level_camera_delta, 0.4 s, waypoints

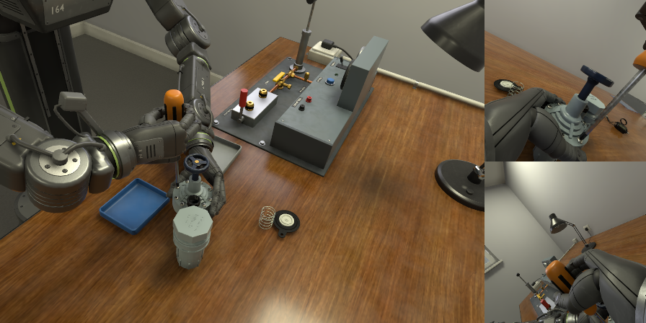R -65 323 461, 10 13 99, 99 -4 -9, 18, tips 13 25 103, 19 55 105, 6 55 105, -8 37 48, -18 35 43. L -33 496 429, -39 31 -87, -91 0 42, 72, tips 12 2 104, 18 -87 105, 3 -78 107, -10 -79 103, -23 -77 90. Camera 566, 8 67 74, 99 -12 0

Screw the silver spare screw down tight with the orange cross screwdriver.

R500500500500500500485t501507499i500496499m499495499r500497506l501498506 L501501501500500500484t500480501i499509502m500514499r500501500
